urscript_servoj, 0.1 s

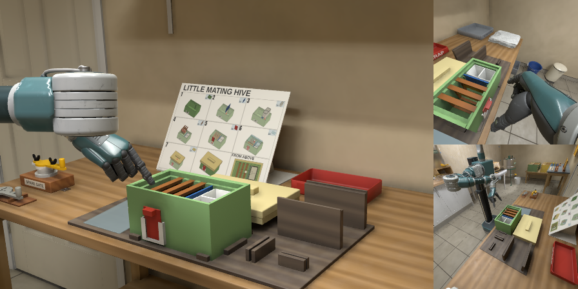R joints 99 76 -109 142 46 -108 163, 412 -316 187, 46 0 -89, -1 -100 0, 71, tips 15 -12 123, 15 105 124, 6 43 74, -10 40 66, -21 39 59. Torso joints 690. Base. Camera -405 -1173 553, 77 59 -25, 60 -80 -4
servoj([1.7318, 1.3195, -1.9024, 2.4779, 0.8008, -1.8831, 2.8404])
rq_move(66)
set_thumb([0.015, -0.012, 0.123])
set_index([0.015, 0.105, 0.124])
set_middle([0.006, 0.043, 0.074])
set_ring([-0.010, 0.040, 0.066])
set_little([-0.021, 0.039, 0.059])
set_torso([0.690])
set_base([0.000, 0.000, 0.0000])

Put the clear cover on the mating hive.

servoj([1.7620, 1.2626, -1.9312, 2.4471, 0.8389, -1.8837, 2.8663])
rq_move(83)
set_thumb([0.015, -0.003, 0.124])
set_index([0.014, 0.100, 0.125])
set_ring([-0.010, 0.040, 0.065])
